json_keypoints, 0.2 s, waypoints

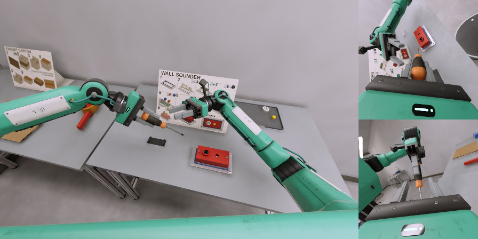R 526 1 267, -35 94 2, 86 33 -39, 55. L 493 80 268, 0 -74 -67, -45 60 -66, 29. Base. Head -2 49. Camera 134 -1 679, 66 -3 -75, -4 -100 0
{"right": {"points": [568.3, -111.1, 264.9, 493.8, -11.1, 281.6, 558.8, 13.7, 252.4]}, "left": {"points": [492.7, 169.2, 348.6, 481.9, 95.1, 251.7, 504.1, 65.9, 283.8]}, "base": [0.0, 0.0, 0.000], "head": [-0.040, 0.849]}

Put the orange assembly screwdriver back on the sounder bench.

{"right": {"points": [567.6, -91.8, 267.8, 493.5, 8.5, 284.7, 558.7, 33.1, 255.5]}, "left": {"points": [497.1, 193.3, 345.4, 491.9, 106.7, 261.8, 502.0, 95.7, 275.1]}, "base": [0.1, 0.1, 0.000], "head": [-0.041, 0.849]}
